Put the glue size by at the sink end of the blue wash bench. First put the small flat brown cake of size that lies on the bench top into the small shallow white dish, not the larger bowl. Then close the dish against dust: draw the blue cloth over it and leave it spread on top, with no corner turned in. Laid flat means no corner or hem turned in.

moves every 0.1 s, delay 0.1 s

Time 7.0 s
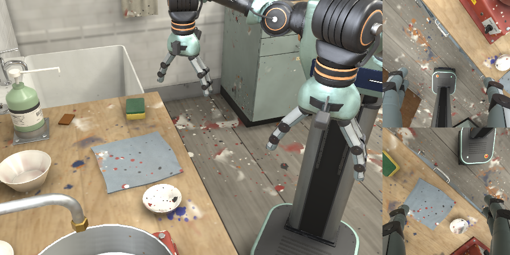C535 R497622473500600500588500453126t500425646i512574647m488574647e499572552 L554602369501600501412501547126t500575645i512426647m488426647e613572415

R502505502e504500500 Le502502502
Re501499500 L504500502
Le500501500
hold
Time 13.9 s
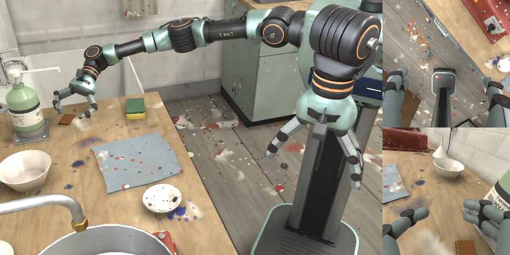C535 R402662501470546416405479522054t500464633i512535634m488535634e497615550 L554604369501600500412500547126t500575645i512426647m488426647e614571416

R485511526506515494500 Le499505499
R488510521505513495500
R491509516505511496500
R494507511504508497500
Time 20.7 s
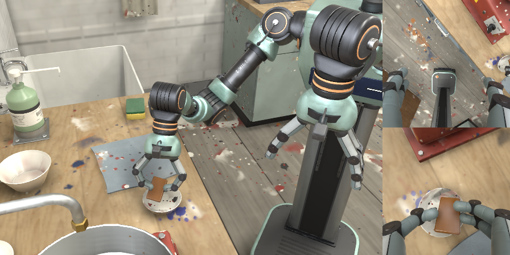C535 R482664413487591461401492514027t500479630i512518629m488528631e518655496 L554604369501600500412500547126t500575645i512426647m488426647e613572416

R503499499i500501500
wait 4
R502498501
hold
hold
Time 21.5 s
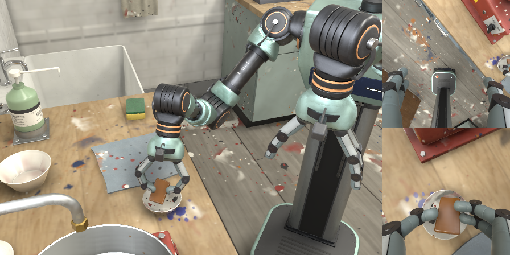C535 R483664413487591462401492514027t500479630i512519629m488528631e519655494 L554604369501600500412500547126t500575645i512426647m488426647e613572416

hold
R501505501500501500500
R500511501
R500514500
R500512500
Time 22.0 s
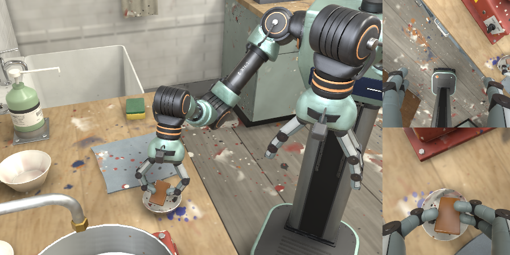C535 R482667413487591462401492515027t500479630i512519629m488528631e520656496 L554604369501600500412500547126t500575645i512426647m488426647e613572416

R501509501
R502506501
R502503500
R501501500
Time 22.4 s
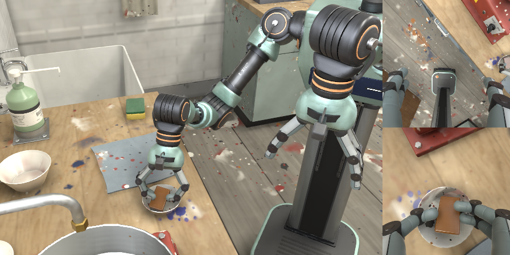C535 R482671413487591462401492515027t500479630i512519629m488527631e521657497 L554604369501600500412500547126t500575645i512426647m488426647e613572416

hold
Rt500506497i500499500
Rt500504498m500494499
Rt500501499i500499500m500498500
R501500500t500499500i500501500m500501500
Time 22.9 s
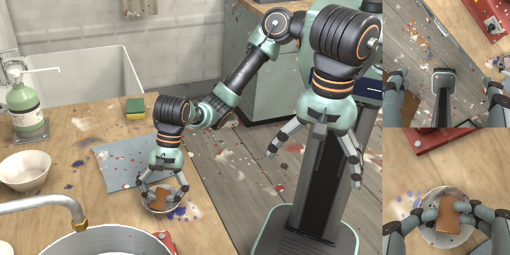C535 R482671413487591462401492515027t500479630i512519629m488527631e521657497 L554604369501600500412500547126t500575645i512426647m488426647e613572416

Rt500498500i500503500m500502500
R501499500t500496500i500505500m500504500
R501498500t500495500i500506500m500505500
R502497501t500489501i500509501m500505502
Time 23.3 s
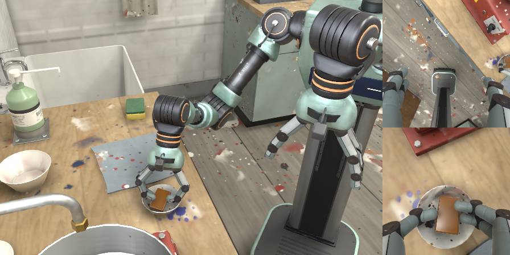C535 R482671413487591462401492515032t500477630i512522629m488530631e521657497 L554604369501600500412500547126t500575645i512426647m488426647e613572416

R502492501499500501500t500488501i500508501m500501499
R501487501498501502500t500492500i500506501m500499499
R498482503495501502500t500499499
R495480506492500503500
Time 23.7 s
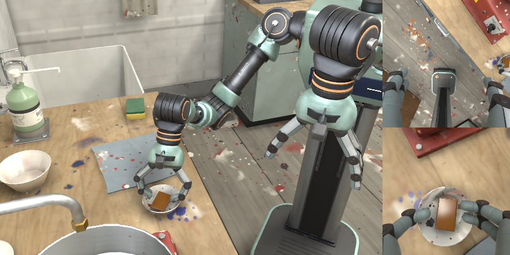C535 R482668413485590460402491516048t500466630i512530630m488532631e519657498 L554604369501600500412500547126t500575645i512426647m488426647e613572416

R493483508492499503500m500499500
R493488508493500502500
R496493505496500501500
hold
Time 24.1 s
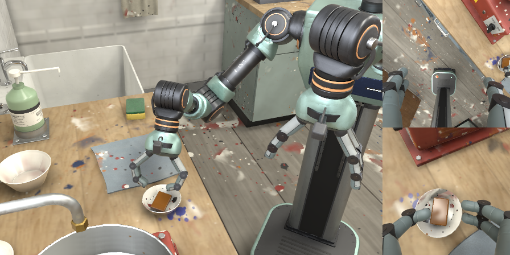C535 R479662415482585451402489517046t500468630i512530630m488531631e514654507 L553604370501600500412500547126t500575645i512426647m488426647e613572416

hold
hold
Ri500501501
Rt500496505i500506506m500505505
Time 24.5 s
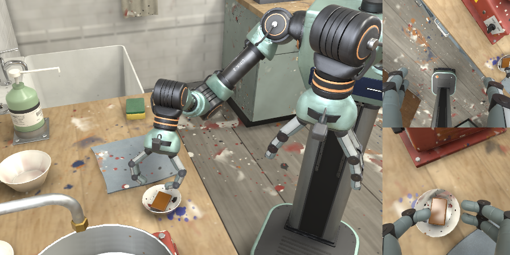C535 R479662415482585450402489516046t500468630i512530630m488531631e514654507 L554604369501600500412500547126t500575645i512426647m488426647e613572415

Rt500483514i500519514m500518513
Rt500468516i500533516m500533516
Rt500468511i500536510m500537510
Rt500473503m500525504
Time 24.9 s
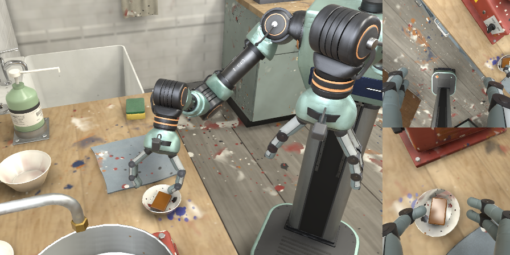C535 R479662415482585450402489516093t500445645i512556646m488555646e514654507 L554604369501600500412500547126t500575645i512426647m488426647e613572416

Ri500512500m500512500
Rt500493499
Ri500501500m500501500
R500499501499500501500t500505500i500496500m500496500
R493499507497500501500t500512500i500488500m500488500
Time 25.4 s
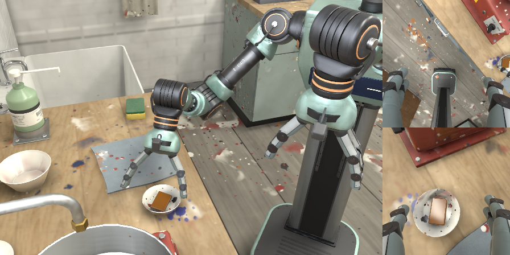C535 R479662415482585450402489516126t500425645i512574647m488574647e514654507 L554604369501600500412500547126t500575645i512426647m488426647e613572416

R483499514495499502500t500512500
R472500522492499503500t500510499i500489499m500490499
R465502528489499504500t500507499i500490499m500490499
R462504530488498504500t500505500i500489500m500489500
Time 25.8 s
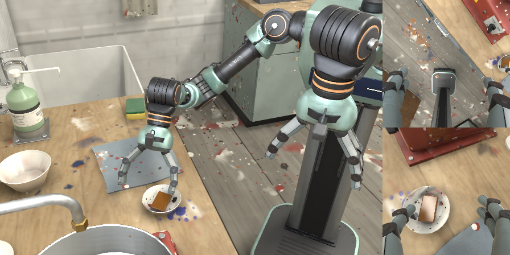C535 R470662421480580443402487517104t500439645i512560647m488560647e506645527 L554604369501600500412500547126t500575645i512426647m488426647e613572416

R464506529488498504500t500505500i500488500m500488500
R470508524489499504500t500506500i500487500m500488500
R476510519491499504500t500507500i500488500m500488500
R482510513494499503500t500508500i500488500m500488500
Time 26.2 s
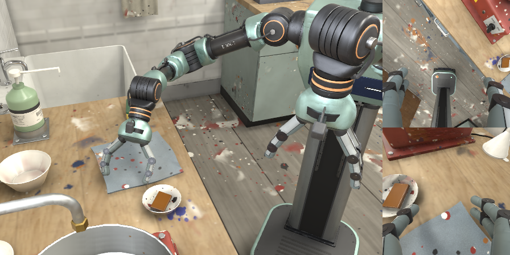C535 R455666432477569431403484517084t500446645i512546647m488547647e500626547 L554604370501600500412500547126t500575645i512426647m488426647e613572415

R488508510t500509500i500488500m500488500
R494504506t500509500i500488500m500488500
Rt500509500i500495500m500495500
Rt500509500i500495500m500495500
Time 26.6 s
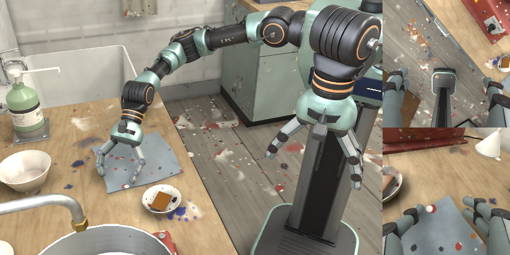C535 R450669435476566428403483517061t500455645i512533647m488533647e500624548 L554604369501600500412500547126t500575645i512426647m488426647e613571415

Rt500512500i500497500m500497500
Rt500502500
Rt500511498i500489498m500489498
R502498501499500500500t500505500i500499500m500499500
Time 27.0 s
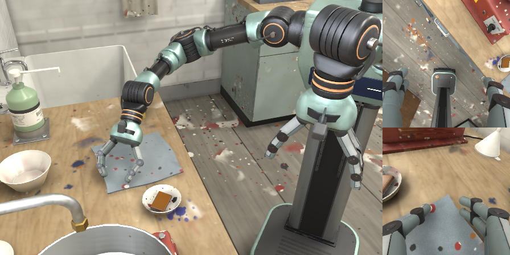C535 R450669435476566428403483517048t500465646i512529647m488530647e500624548 L554604369501600500412500547126t500575645i512426647m488426647e613571415

R503498501t500511498i500493498m500493498
Rt500501501i500504501m500504501
R502498501
Rt500497501
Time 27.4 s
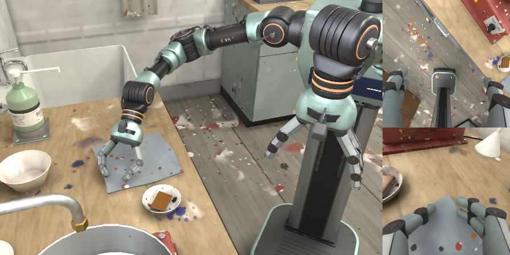C535 R451669435476565428403483517036t500472645i512525646m488526646e500624549 L554604370501600500412500547126t500575645i512426647m488426647e613571415

hold
R501501501
R501504501501500500500i500501500
R501507501
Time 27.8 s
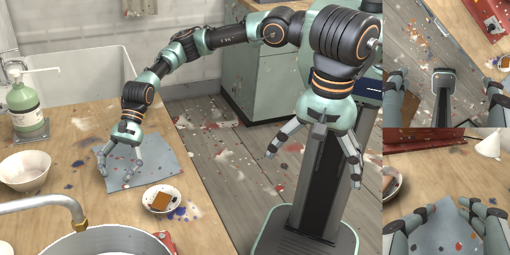C535 R450669435476565428403483517041t500470645i512528647m488529647e500625548 L554604369501600500412500547126t500575645i512426647m488426647e613571415

R500508501
R501508502
R501505501
R502504502
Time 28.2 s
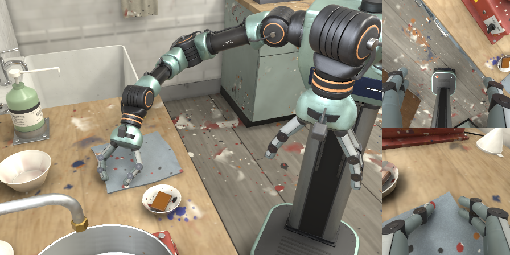C535 R450673435477566428403483517042t500470645i512529647m488529647e501629548 L554604369501600500412500547126t500575645i512426647m488426647e613571415

R501504502
hold
Rt500498501
hold
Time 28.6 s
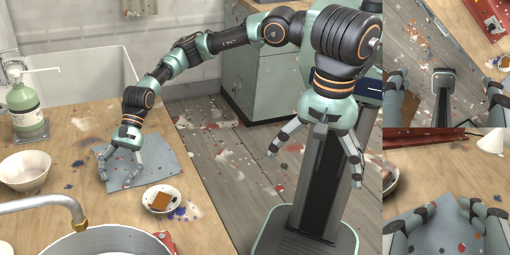C535 R451673435477565428403484517041t500471645i512529647m488529647e501629548 L554604370501600500412500547126t500575645i512426647m488426647e613571415

R500504502501499501500t500503501i500495500m500495500
R500504502502498503500t500504501
R500504502502497504500t500504500i500495500m500495500
R500505502502497504500t500505500i500495500m500495500
R500505502502497504500t500505500i500495500m500495500
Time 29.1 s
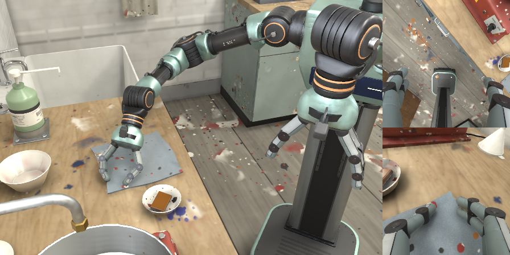C535 R451673435477565428403481513033t500474645i512524647m488525647e501629547 L554604370501600500412500547126t500575645i512426647m488426647e613571416

R500505502503497505500i500495500m500494500
R499505502503496506500t500504501i500495500m500494500
R499504502503496506500t500504501i500495500m500494500
R499504502503496506500t500503501i500495500m500494500
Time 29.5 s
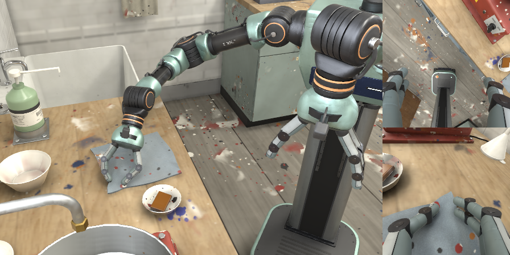C535 R451673435477565428404474508021t500481645i512519647m488519647e501629547 L554604370500600500412500547126t500575645i512426647m488426647e613571416

R500504502502497505500t500504501i500495500m500494500
R500504502502498503500t500504501i500495500m500494500
R500503502t500503501i500495500m500494500
Rt500504501i500495500m500493499
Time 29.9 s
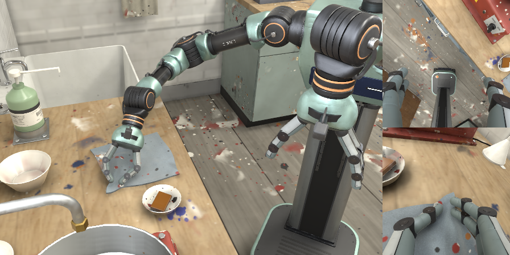C535 R451673435476565428405469503009t500488645i512513647m488514648e502629547 L554604370501600500412500547126t500575645i512426647m488426647e613571416

Rt500504501i500495500m500492499
Rt500504500i500495500m500497499
Rt500505500i500494500
R501500502t500506500i500494500
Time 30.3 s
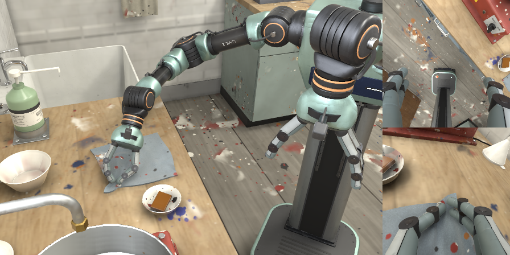C535 R450673435476565428405469503001t500492646i512508647m488512648e501629548 L554604370501600500412500547126t500575645i512426647m488426647e613571416

R501497502i500494500
R502492501t500502499i500498499m500496499
R503486500t500506497i500494498m500492498
R504482500t500510495i500491496m500489497
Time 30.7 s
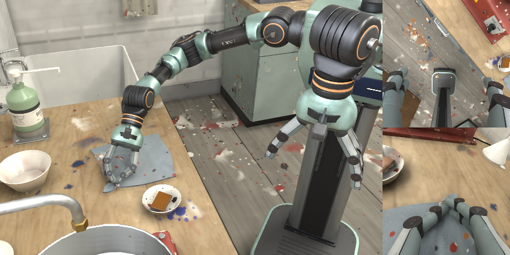C535 R451671435476566429405469503000t500495646i512504647m488511647e500626548 L553604369501600500412501547126t500575645i512426647m488426647e613571415

R505482499t500512494i500490495m500490496
R505486499
R503493500i500490495
R502497501t500502499i500498499m500499500
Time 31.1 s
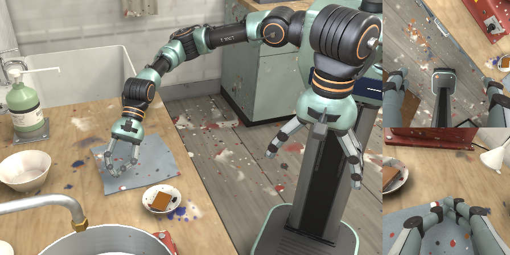C535 R452666434476566429405469503000t500498645i512503647m488505646e499622549 L554604369501600500412500547126t500575645i512426647m488426647e613571415

Ri500497498
Rt500501499i500498499
Rt500499500i500499499m500501500
Rt500500499
Ri500498499m500500499
Rt500502499
Rm500499500
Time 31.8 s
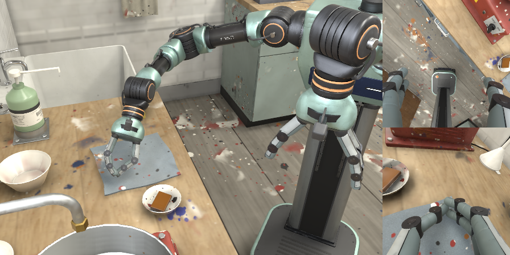C535 R452666434476566429405469503000t500496645i512504647m488506646e499621549 L554604369501600500412500547126t500575645i512426647m488426647e613571415

R502499501499501499500t500496501i500503500m500504501
R502501501499503498500t500484501i500515500m500514501
R501502501499504498500t500477501i500523500m500521501
R501502501499504498500t500478500i500522500m500519500
R501501501499503497500
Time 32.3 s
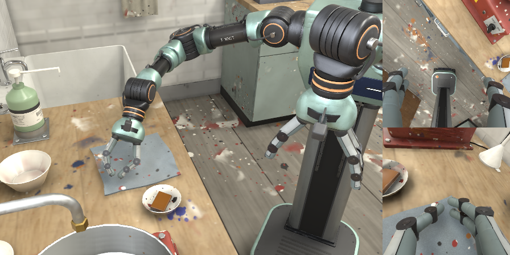C535 R452667434475566429404472507023t500480646i512519647m488520647e499623549 L554604369501600500412500547126t500575645i512426647m488426647e613571415

R501501501499503497500m500506500
R501502501499504497500
R501502500499504498500
R501501500498504498500
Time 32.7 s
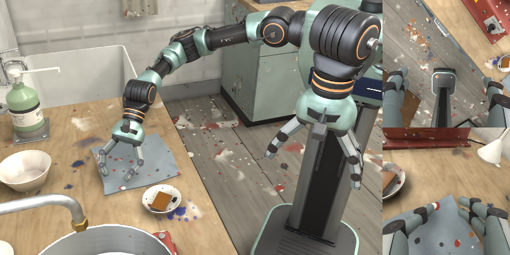C535 R451668434474566429404476513042t500470645i512529647m488528647e500625548 L554604369501600500412500547126t500575645i512426647m488426647e613571415

R501501501498504498500
R502502501499504498500
R502502501499504497500
R501502500499504497500
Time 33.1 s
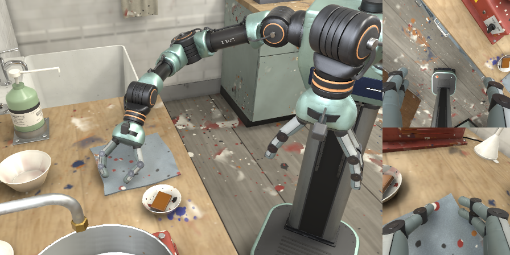C535 R451669434473565429404480519042t500470645i512529647m488529647e501627548 L554604369501600500412500547126t500575645i512426647m488426647e613571415

R501502500499504497500
R501504501
R502506502
R502507501
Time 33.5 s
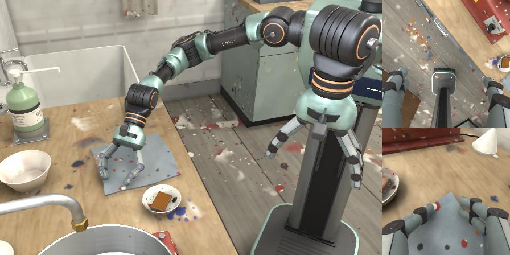C535 R451671434472565430404483523042t500470645i512529647m488529647e502629547 L554604369501600500412500547126t500575645i512426647m488426647e613571415

R501507501
R501504501
hold
hold
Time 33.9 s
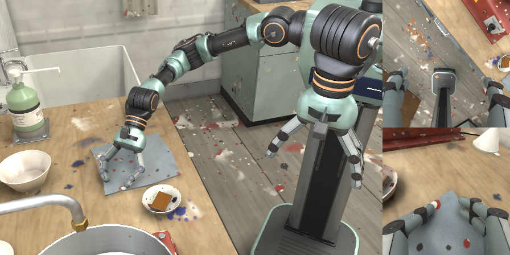C535 R451673434472565429404483523041t500471645i512529647m488529647e502631547 L554604370500600500412500547126t500575645i512426647m488426647e613571415

Rt500498501
Rt500502501i500497500m500496500
R500503502501500501500t500511501i500488500m500488500
R500504502501499502500m500488500
R500504501502498503500t500512500i500488500m500487500
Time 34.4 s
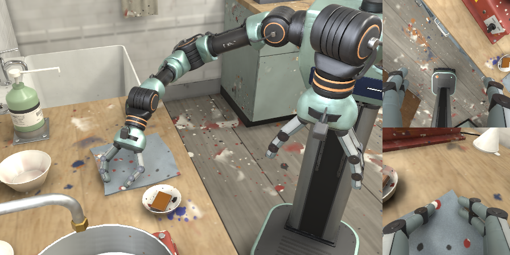C535 R451673434472565429404483522031t500476646i512523647m488524647e502631547 L554604370501600500412500547126t500575645i512426647m488426647e613571416

R501504501502498503500t500505498i500496499m500494498
R501504501502497503500t500516493i500488496m500484495
R502503501502497503500t500525487i500480491m500475490
R502503501502497503500t500526486i500479490m500473489
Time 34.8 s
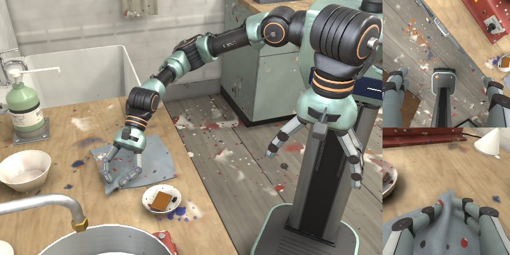C535 R451673434471565429404478518008t500490642i512512645m488518646e502632547 L554604370501600500412500547126t500575645i512426647m488426647e613571415

R503503502502496503500t500517490i500485493m500479491
R503502502502495504500t500514493i500486495m500484494
R502502501503495504500t500512494i500488495m500486495
R502502501502497503500t500510496i500489496m500488496
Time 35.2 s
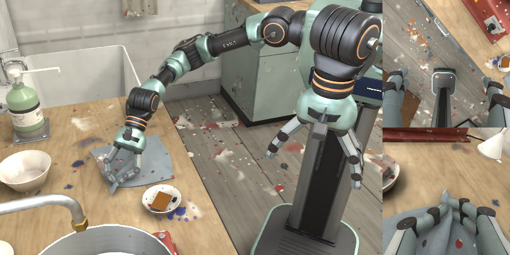C535 R451673434472565429405472512000t500495641i512509644m488511644e502631547 L554604370501600500412500547126t500575645i512426647m488426647e613571415

R501502501501498502500t500509496i500491496m500489496
Rt500507497i500492497m500490497
Rt500505498i500493498m500492498
Rt500503499i500495498m500493498
